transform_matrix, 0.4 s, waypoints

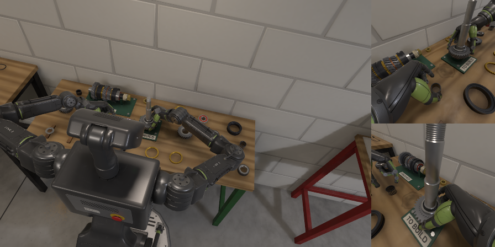R 477 7 840, -22 48 -85, 90 44 2, 62, tips 23 -6 125, 14 97 125, 6 45 63, -10 43 56, -22 42 51. L 425 203 840, -19 -48 -86, -93 37 -1, 31, tips 15 -15 124, 15 -79 126, 6 -44 74, -10 -40 66, -22 -39 60. Base. Camera -280 -214 1895, 60 3 -80, 20 -97 12
right matrix: -0.381 0.898 -0.218 0.477 0.757 0.439 0.485 0.007 0.531 0.019 -0.847 0.840; gripper: 0.062; thumb: 0.023 -0.006 0.125; index: 0.014 0.097 0.125; middle: 0.006 0.045 0.063; ring: -0.010 0.043 0.056; little: -0.022 0.042 0.051
left matrix: -0.324 -0.927 -0.188 0.425 -0.793 0.374 -0.481 0.203 0.516 -0.007 -0.856 0.840; gripper: 0.031; thumb: 0.015 -0.015 0.124; index: 0.015 -0.079 0.126; middle: 0.006 -0.044 0.074; ring: -0.010 -0.040 0.066; little: -0.022 -0.039 0.060
base: 0.000 0.000 0.000

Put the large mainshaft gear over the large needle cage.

right matrix: -0.397 0.898 -0.192 0.477 0.753 0.438 0.491 0.006 0.524 0.050 -0.850 0.836; gripper: 0.047; thumb: 0.026 0.041 0.124; index: 0.018 0.050 0.121; middle: 0.006 0.044 0.063; little: -0.021 0.041 0.052
left matrix: -0.324 -0.927 -0.188 0.426 -0.792 0.374 -0.482 0.203 0.517 -0.007 -0.856 0.840; index: 0.015 -0.079 0.125; middle: 0.006 -0.043 0.075; little: -0.021 -0.039 0.060
